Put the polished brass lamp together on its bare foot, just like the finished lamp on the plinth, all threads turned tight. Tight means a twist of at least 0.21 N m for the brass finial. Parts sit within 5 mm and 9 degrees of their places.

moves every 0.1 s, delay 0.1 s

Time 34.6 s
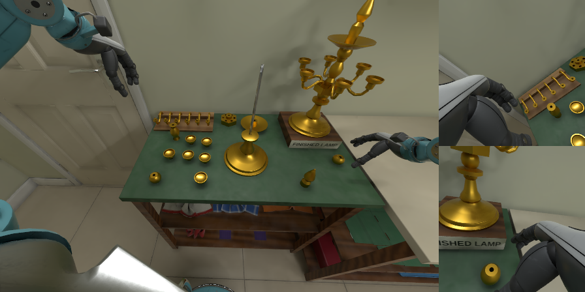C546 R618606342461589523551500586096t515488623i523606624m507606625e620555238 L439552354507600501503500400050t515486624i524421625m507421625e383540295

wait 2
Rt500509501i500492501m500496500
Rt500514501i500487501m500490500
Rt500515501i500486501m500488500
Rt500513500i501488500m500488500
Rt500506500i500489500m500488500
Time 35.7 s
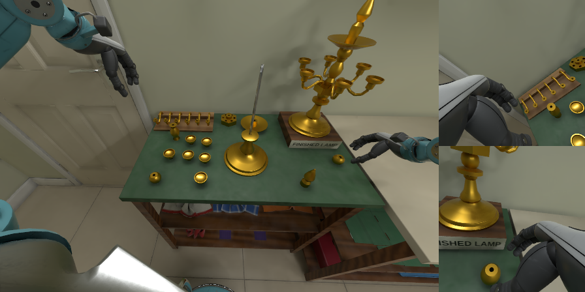C546 R618606342461589523551500586059t515510624i524583626m507584625e620555237 L439552354507600501503500400050t515486624i524421625m507421625e383540295

Rt500501500i500499500m500499500
R499504501t500507500i500496500m500496500
R495513504t500499500i500501500m500499500
R491520506i500501500
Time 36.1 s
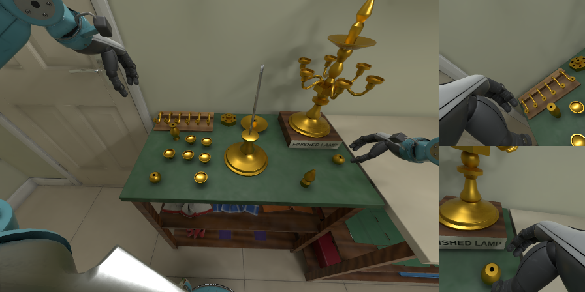C546 R618607342461589523551500586053t515514624i524580625m506582625e620555238 L439552354507600501503500400050t515486624i524421625m507421625e383540295

R490521506
R492519505500501499500t500501500i500499500
R493516504t500507500i500497500m500497500
R495513503t500502500
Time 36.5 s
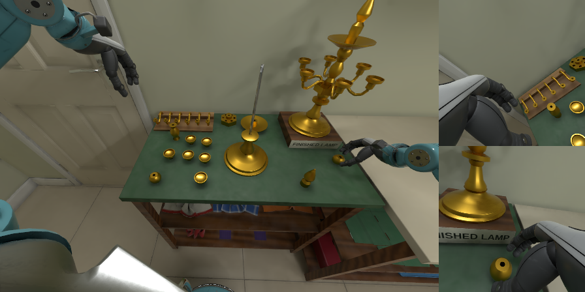C546 R614616344461589523551500586054t515513624i524581625m506582625e617559241 L439552354507600501503500400050t515486624i524421625m507421625e383540295

R498507502t500506500i500497500m500496500
R499502501t500498500i500499500m500499500
hold
Rt500503500i500496500m500496500
Ri500495500m500495500
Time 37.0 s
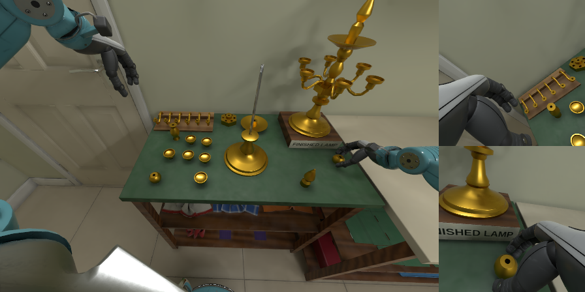C546 R613618345462589523551500586049t515515624i524578625m506579625e616561242 L439552354507600501503500400050t515486624i524421625m507421625e383540295

Ri500495500m500495500
Rt500504500i500495500m500495500
Rt500504500i500495500m500495500
Rt500504500i500495500m500495500
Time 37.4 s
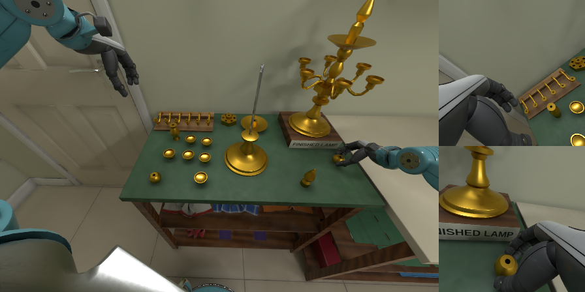C546 R613618345462589523551500586037t516521625i524572625m506572625e616561242 L439552354507600501503500400050t515486624i524421625m507421625e383540295

Rt499501500i501500500m500500499
Rt500506499i500497499m500498499
Rt501514497i499494499m500494498
Rt501520495i498490498m500491498
hold
Rt501520494i499489497m500490497
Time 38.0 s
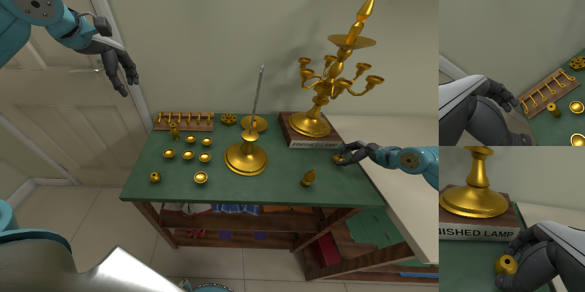C546 R613618345462589523551500586032t516523624i524570625m506570625e616561242 L439552354507600501503500400050t515486624i524421625m507421625e383540295

Rt502519495
hold
hold
R500490500
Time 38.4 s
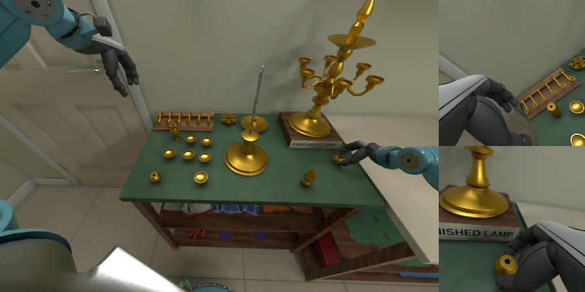C546 R613618345462589523551500586031t515524624i524569625m507570625e616561242 L439552354507600501503500400050t515486624i524421625m507421625e383540295

R499480499
R494474497501499500500e508484494
R487474494501497500500
R477470489500496500500
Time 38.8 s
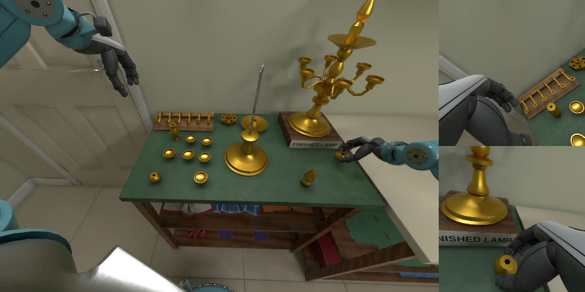C546 R612612345462589523551500586031t515524624i524569625m507570625e618557240 L439552354507600501503500400050t515486624i524421625m507421625e383540294

R468465486500495500500
R463462486500495501500
R462460487500495501500
R461459489499496500500
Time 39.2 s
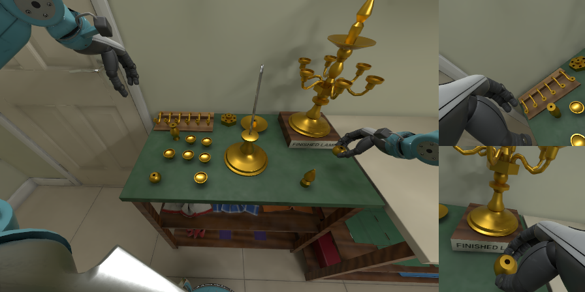C546 R600599340460589521546499589031t515524624i524569625m507570625e622551236 L439552354507600501503500400050t515486624i524421625m507421625e383540295

R461458492499496500500
R461458495500495500500e497479508
R462458498500495501500t503520495m499491497e495478511
R462457501500496501500e491478516
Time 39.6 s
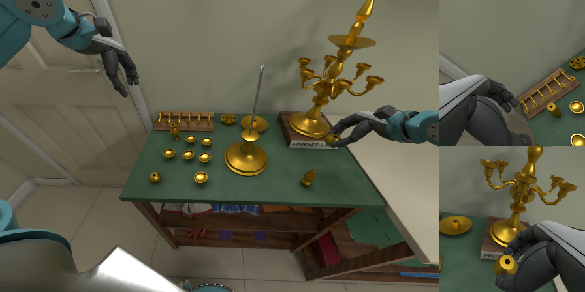C546 R584582336459589519540499591031t515524624i524569625m507570625e622544236 L439552354507600501503500400050t515486624i524421625m507421625e383540295

R463456503500496500500
R463456506500496500500
R464456509500497500500
R465457511499497500500
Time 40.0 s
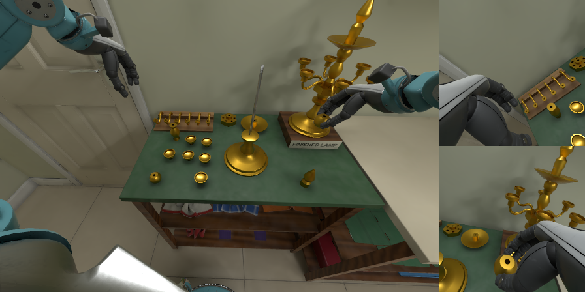C546 R569564337458589516535499594031t515524624i524569625m506569625e617535243 L439553355507600501503500400050t515486624i524421625m507421625e383540295

R465457513500497500500
R465457514500497500500e472473523
R465458514500497500500e470474521
R464459513501497500500e467474521
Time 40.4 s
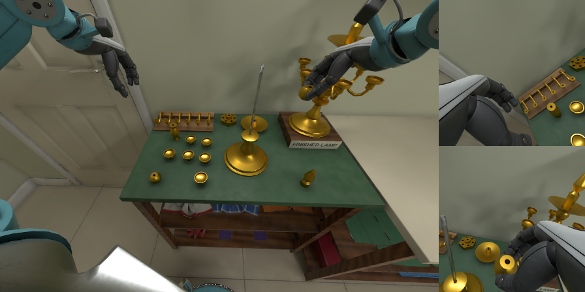C546 R554546342457589514531500595031t515524624i524569625m506569625e607525254 L439553354507600501503500400050t515486624i524421625m507421625e383540295

R464461512
R470468509500498500500
R478477506
R489488502
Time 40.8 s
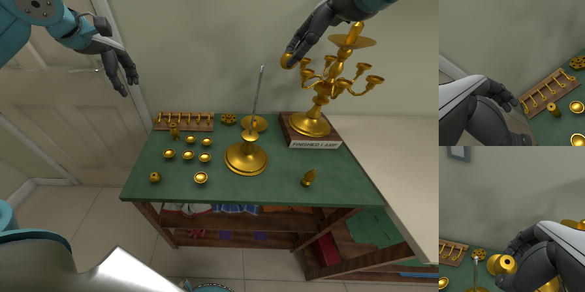C546 R540531346457589512528500596031t515524624i524569625m506569625e593515261 L439552354507600501503500400050t515486624i524421625m507421625e383540294

hold
R500499500
hold
hold
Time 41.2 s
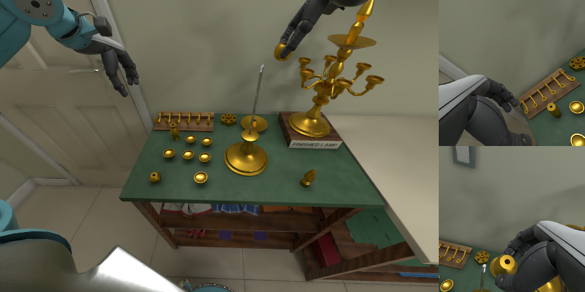C546 R537528347457589512527500596031t515524624i524569625m506569625e590514262 L439552354507600501503500400050t515486624i524421625m507421625e383540295

R491500503
R481501506498500501500
R476502507
R480504506498500500500
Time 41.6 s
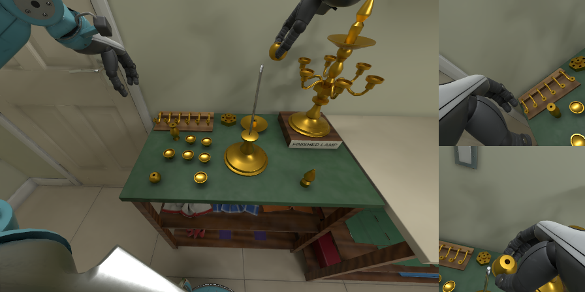C546 R533528348456589511527501596031t515524624i524569625m506569625e587513264 L439552354507600501503500400050t515486624i524421625m507421625e383540295

R489506504t504520495
R496509502
R499510500
R500510499
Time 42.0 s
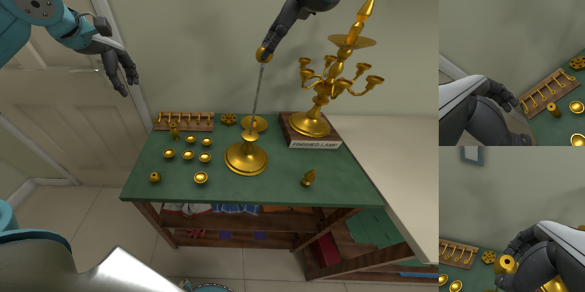C546 R527531350457590510527503596031t516524624i524569625m506569625e582514266 L439552354507600501503500400050t515486624i524421625m507421625e383540295

R501513500
R500519500e506508501
R500531500e510513500
R500543500e512520501
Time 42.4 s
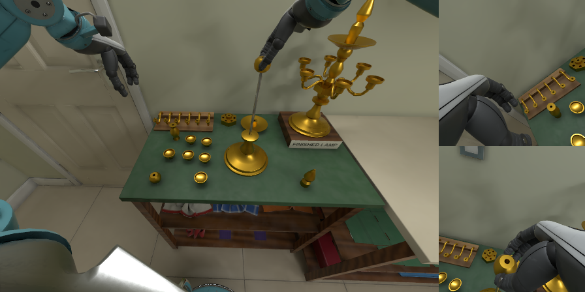C546 R528537350457590510527503596031t517524624i524569625m506569625e585517267 L439552354507600501503500400050t515486624i524421625m507421625e383540295

R500551500e512523501
R500553500e510526502
R500553500e508527502
R500553500e506527502
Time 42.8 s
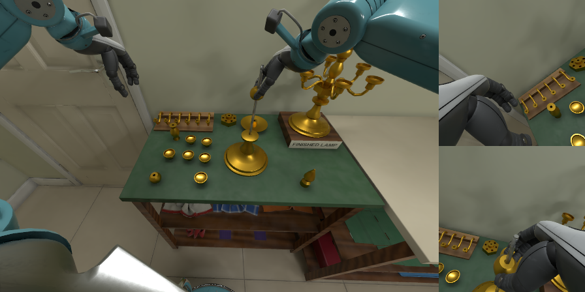C546 R528557350457590510527503596031t517524624i524569625m506569625e589526267 L439552355507600501503500400050t515486624i524421625m507421625e383540295

R500552500e504525501
R500548500e502524501
R500537500e501519501
R500526500t501520494i498489497m500493498e500513501
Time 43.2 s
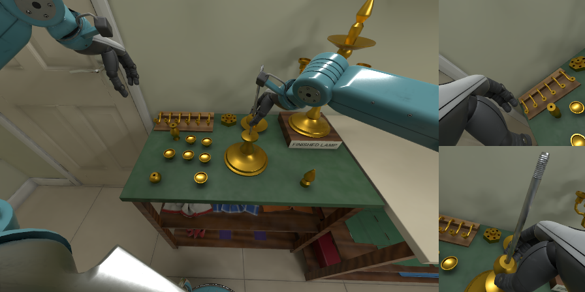C546 R528578350457590510527503596031t517524624i524569625m506569625e592537267 L439553355507600501503500400050t515486624i524421625m507421625e383540295

R500516500
R500510500
R500505500
hold
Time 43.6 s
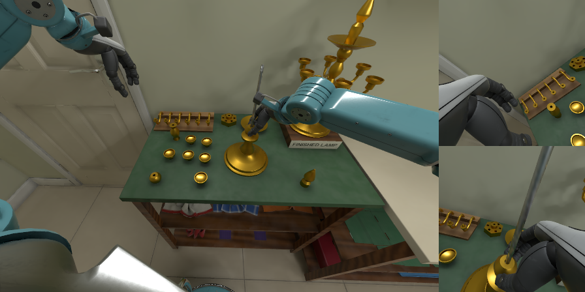C546 R528587350456590510527503596031t516524624i524569625m506569625e592542267 L439552355507600501503500400050t515486624i524421625m507421625e383540295

hold
R500501500t501510498i499494499m500496499
Rt500499500i500499500m500499500
Ri500501500m500501500
Rt500499500i500502500m500502500
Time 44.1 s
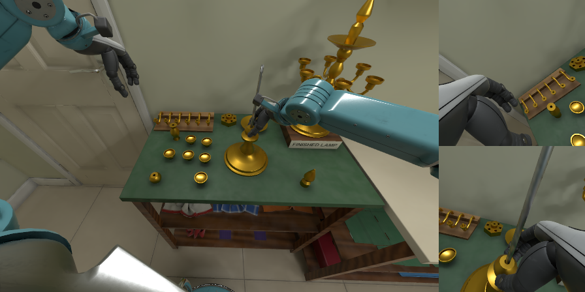C546 R528587350456589510527503596032t515522624i524570625m506569625e592542267 L439553355507600501503500400050t515486624i524421625m507421625e383540295

Rt500499500i500503500m500503500
Rt500498500i500503500m500503500
Rt500492500i500508500m500508500
Rt500492500m500508500
Rt500494500i500506500
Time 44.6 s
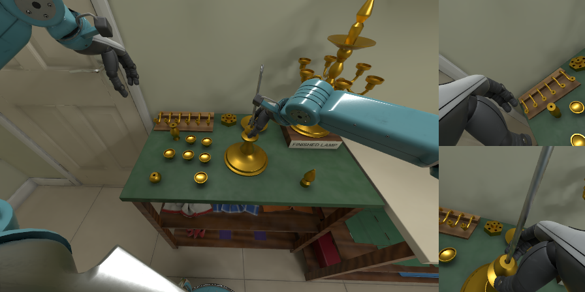C546 R528587350457590510527503596041t515519624i524575625m506574625e592542267 L439553354507600501503500400050t515486624i524421625m507421625e383540295

hold
hold
hold
R503494500 L504503503500499499500
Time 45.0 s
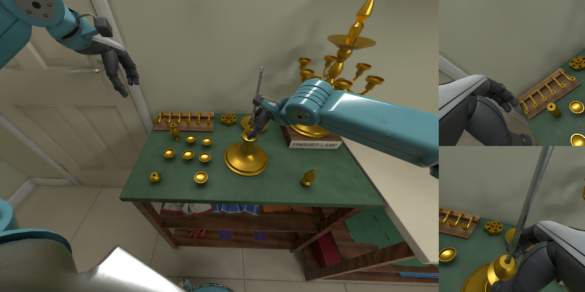C546 R528587350456590510527503596052t515513624i524580625m506580625e592542267 L439553355507600501503500400050t515486624i524421625m507421625e383540295

R507485499 L511508508500498498500
R512476498 L521515516500497497500t500505500i500495500m500495500
R515471497 L529522523500496496500t500511500i500489500m500489500
R516474494 L535526527500495496500t500515500i500484500m500485500e525518527
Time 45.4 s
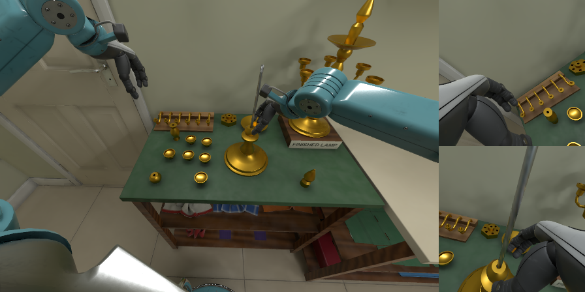C546 R531580350456589510527503596053t515513624i524580625m506580625e594539266 L445557359510599501506500400055t515488624i524418625m507418625e386543299

R517482490499501499500 L536527528501494495500t500515500i500486500m500486500e528518526
R522488482499503498500 L536526528502494494500e528519523
R531489474499505497500 L536528528501494494500e529520521
R537488468499505497500e532486470 L536527528502494494500t500501500
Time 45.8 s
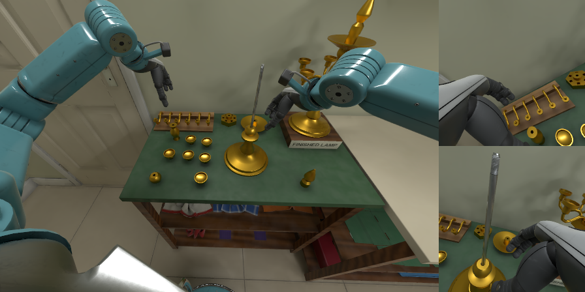C546 R540573344459590510530503595053t515513624i524580625m506580625e600535262 L460568371518598502515500401087t515504624i524402626m507402625e397551309

R540487465499505497500 L536527527502494494500
R540487464499505497500 L536528527502493494500
R539488464498506497500 L535529528502493493500
R539488464498506497500 L535530528503493492500
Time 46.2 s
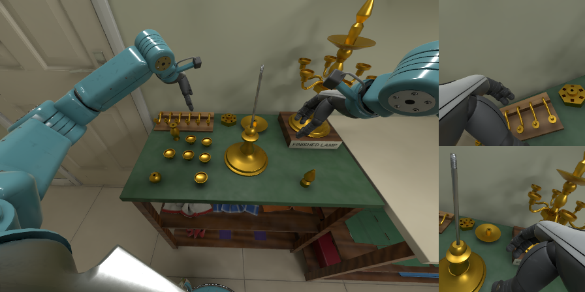C546 R556567330463592513538502593053t515513624i524580625m506580625e613530249 L476580383526597505524499403088t515505624i524402626m507402625e410559317

R539487463498506496500 L534531527503493492500
R539487463498507496500e519491460 L534532525503492493500
R539488463497507496500e516492460 L534532525504492493500
R538488463497508495500e514494460 L534533524504492492500
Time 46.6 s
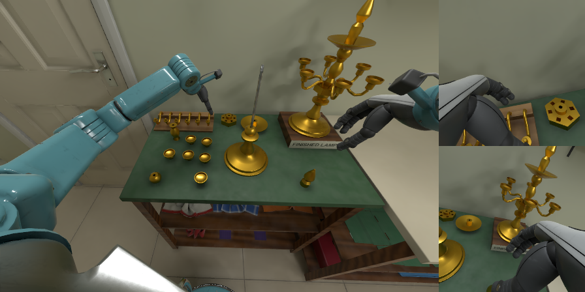C546 R573562315469594515547501588053t515513624i524580625m506580625e623528232 L490592394535593511533499406088t515505624i524402626m507402625e424566320

R538488463497508495500e511497460 L533533524504492492500
R538488463497509495500e510498460 L528530520504493492500
R538488462497510495500e507500462 L521523515504494494500
R537489462496510495500e505501463 L512515508503496496500
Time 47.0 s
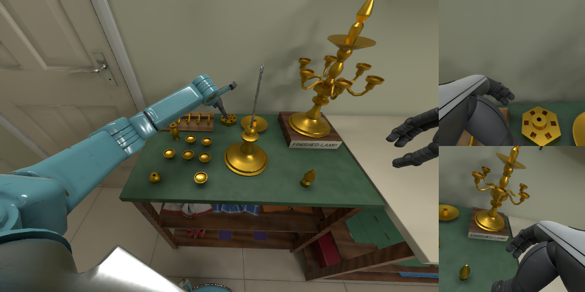C546 R589557299478596515557501582053t515513624i524580625m506580625e627526215 L503605403543588520543499410088t515505624i524402626m507402625e439572321

R538488463496510495500 L505506504
R538488463496511495500 L501501502501499499500
R538489464496511495500 L500500500
R533491469496510496500
